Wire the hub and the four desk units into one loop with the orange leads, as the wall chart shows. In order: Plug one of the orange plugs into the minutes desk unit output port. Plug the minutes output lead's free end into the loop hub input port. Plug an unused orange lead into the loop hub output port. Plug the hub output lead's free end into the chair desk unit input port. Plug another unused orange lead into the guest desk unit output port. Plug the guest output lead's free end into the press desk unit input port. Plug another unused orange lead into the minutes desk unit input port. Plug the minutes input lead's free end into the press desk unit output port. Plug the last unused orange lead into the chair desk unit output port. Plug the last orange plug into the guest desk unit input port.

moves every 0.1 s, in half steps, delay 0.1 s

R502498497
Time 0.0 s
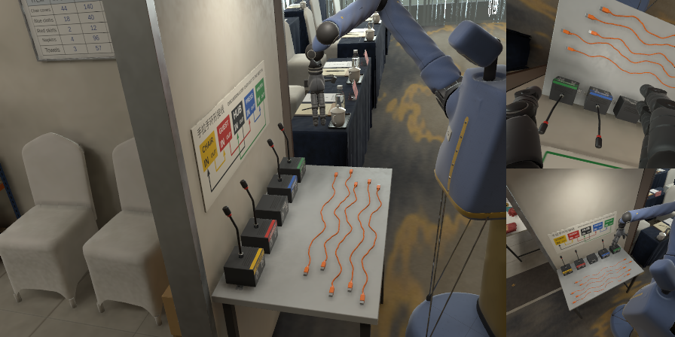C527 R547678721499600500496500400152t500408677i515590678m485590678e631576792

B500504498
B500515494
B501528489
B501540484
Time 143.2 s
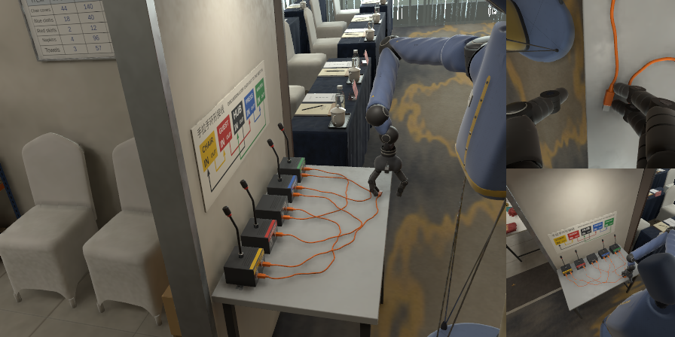C527 R616763688500600500407500537072t500452676i515547678m485547678e643632782

R496480499t500504494i500496494m500496494
R489484502504498498500t500509489i500488482m500488482e488484499
R486492502506496499500t500512483i500489483m500488483
R482496502506496499500t500511488i500490489m500490489
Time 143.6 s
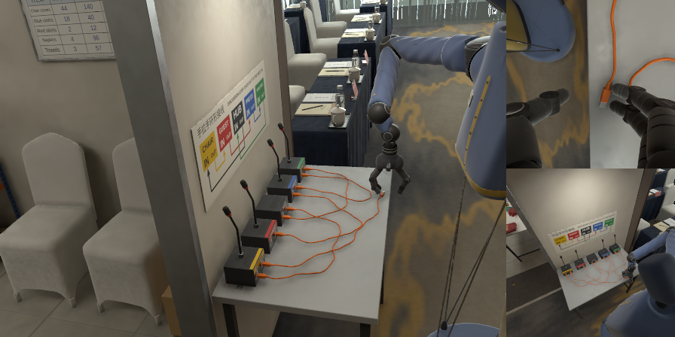C527 R616760688500600501407500536061t500457671i515540671m485540671e641631782

R483496503504496498500t500507493i500490497m500490497
R485496504507496497500i500494499m500494499
R486498502507496497500t500503500i500495500m500495500
R486498502506496499500t500505500i500497500m500497500
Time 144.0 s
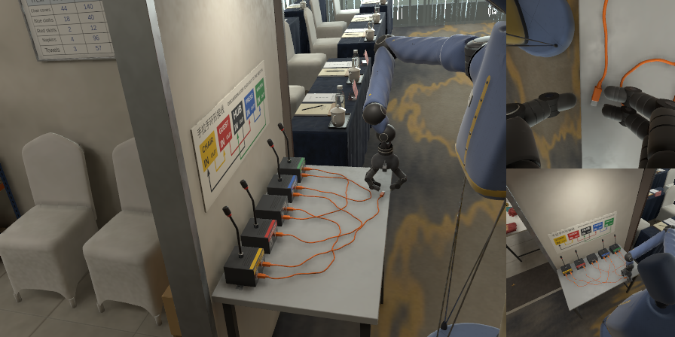C527 R612760689501600504406500534037t500468659i515528660m485528660e636630780

R487496501503496500500t500498501i500496499m500496499
R494496498503498500500t500504498i500493498m500494498
Rt500501500i500499500m500499500
Rt500507498i500497499m500497499
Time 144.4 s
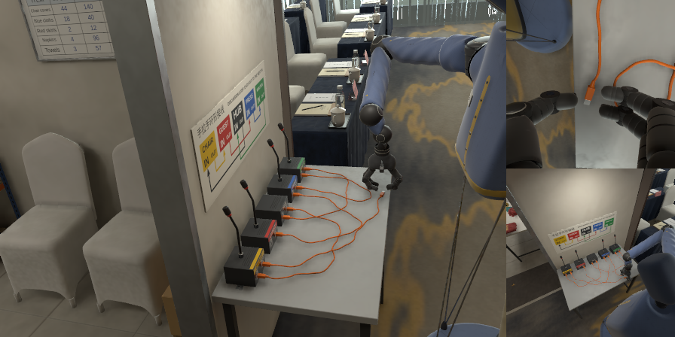C527 R609760690502600507405500531030t500470658i515523659m485523659e632629778

Rt500502501i500503501m500503501
R501500498
R500512497500502500500
R498524496500506500500e512524504
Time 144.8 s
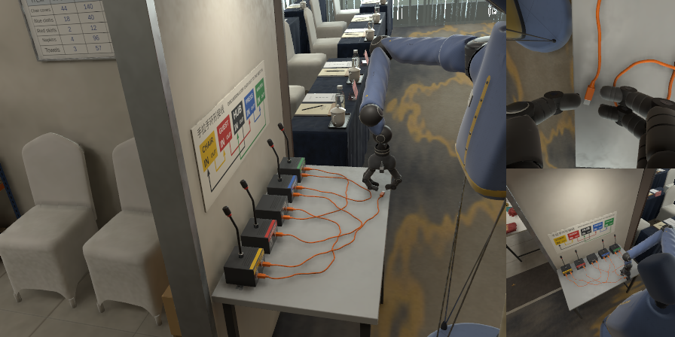C527 R609760690502600507405500531026t500474658i515523660m485523659e631630778

R498530496500506500500e512530501
R500528497
R502520497
R502514497
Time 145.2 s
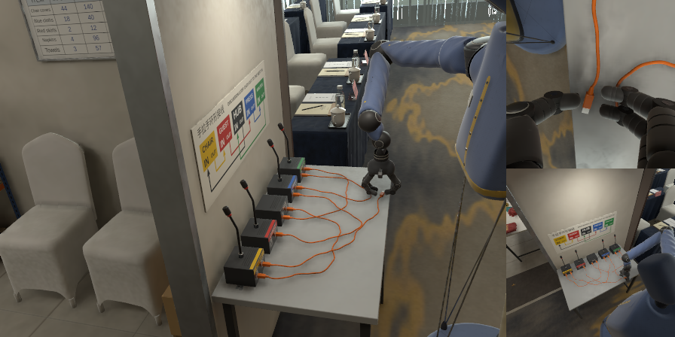C527 R609766690503600507406500534027t500474659i515524660m485524660e631635777

R502506497
hold
hold
Rt500506500i500495500m500496500
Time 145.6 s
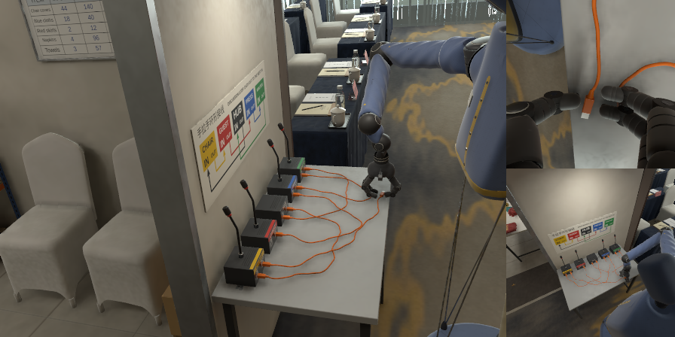C527 R609768690503600507406500534027t500474659i515524660m485524660e631636777

hold
Ri500495500m500496500
Rt500503500i500495500m500496500
Rt500502500i500495500m500496500
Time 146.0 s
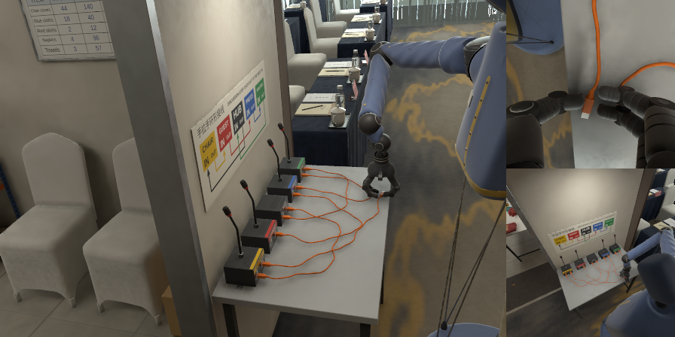C527 R609768690503600507406500534017t500480659i515519660m485520660e631636777

Rt500503500i500495500m500496500
Rt500503500i500495500m500496500
Rt500504500i500495500m500496500
Rt500499500i500495500m500496501
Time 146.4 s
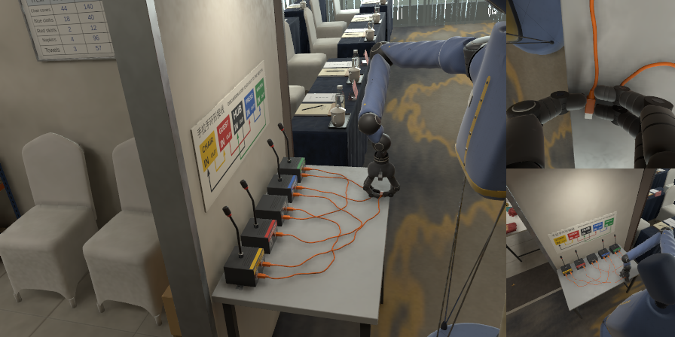C527 R609768690503600507406500534009t500483659i515514660m485516660e631636777

Ri500495499m500501500
Ri500494499m500501500
Ri500494499
hold
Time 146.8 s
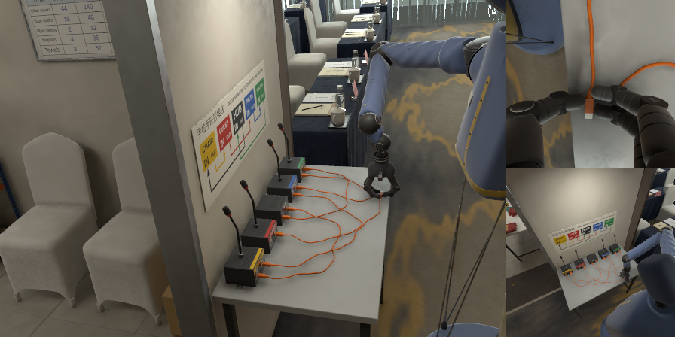C527 R609768690503600507406500534009t500481659i515509660m485516660e631636777

Rt500502499i500499499m500499499
Rt500509496i500495497m500494497
Rt500515492i500490494m500489495
Rt500518489i500486491m500485492
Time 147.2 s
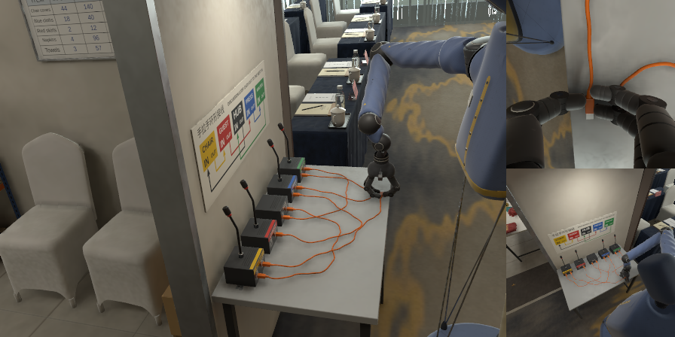C527 R609768690503600507406500534006t500483658i515508660m485515660e631636777

Ri500485491
Rt500518489m500486493
hold
hold
R500484497500498500500
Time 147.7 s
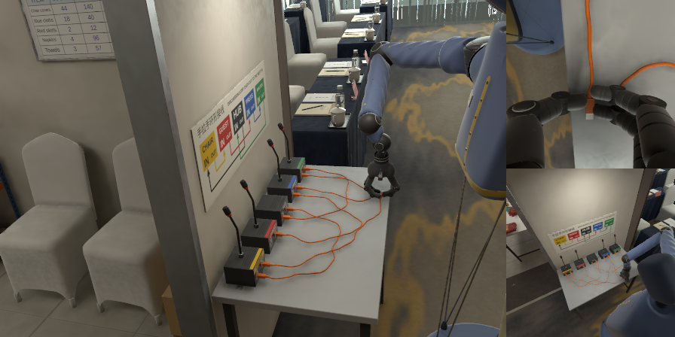C527 R609768690503600507406500534005t500484658i515509661m485514660e631636777

R498468496500496500500
R493454490500486500500
R483448483499478502500
R462448473499470502500e473466490
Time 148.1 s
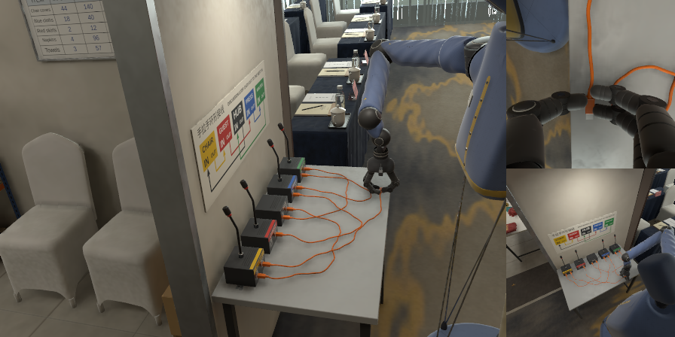C527 R607761688502600507404500527005t500484659i515509661m485514660e631633777

R441456466500466500500e449470476
R422472457500466500500e440486467
R412486455499468502500e439490462
R409492453499470502500
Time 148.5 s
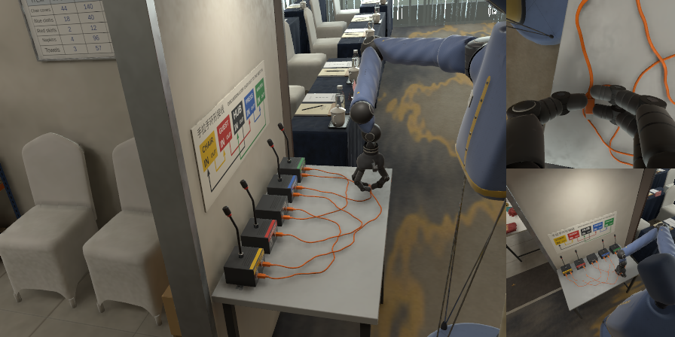C527 R592754681499600506400499502005t500484659i515509661m485514660e620628772

R409492453499470502500
R411494449499470502500
R410494446499470502500e442496457
R416494443497470500500e445496454
